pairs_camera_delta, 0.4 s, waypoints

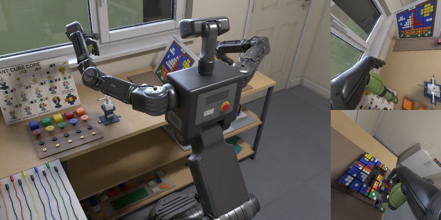R 380 -244 2011, -3 82 57, 86 -27 43, 18, tips 17 23 107, 18 68 108, 7 45 63, -10 42 56, -22 42 51. L -389 -276 1661, -2 81 58, -27 56 -78, 96, tips 15 12 123, 21 -106 124, 4 -106 125, -13 -107 122, -28 -104 102. Base. Camera 1086, 3 -82 -58

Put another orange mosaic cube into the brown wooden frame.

R: position x=+34 y=-2 z=+77 rotation rx=+0.9 ry=-0.9 rz=-0.7 grip=-15 thumb thumb_x=+1 thumb_y=+9 thumb_z=-3 index index_x=+2 index_y=-11 index_z=-5 middle middle_x=+0 middle_y=+0 middle_z=+0 ring ring_x=+0 ring_y=+0 ring_z=+0 little little_x=+0 little_y=+0 little_z=+0 | L: position x=+0 y=+0 z=+0 rotation rx=+0.0 ry=+0.1 rz=-0.1 | base forward=+0 left=+0 turn_left=+0.0
